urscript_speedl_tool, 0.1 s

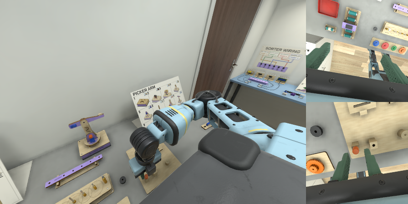R -26 504 207, 0 100 0, 83 0 56, 32. L -516 161 -65, 0 100 0, 80 0 60, 110. Base. Head -37 35. Camera 578, 0 57 82, 100 0 0

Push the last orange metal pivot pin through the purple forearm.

speedl(in_tool([0.000, 0.000, 0.000, 0.00, 0.00, 0.00]), a=5) # right
rq_move(181) # right
speedl(in_tool([0.000, 0.000, 0.000, 0.00, 0.00, 0.00]), a=5) # left
rq_move(0) # left
set_base([0.000, 0.000, 0.00])
set_head([0.00, 0.00])
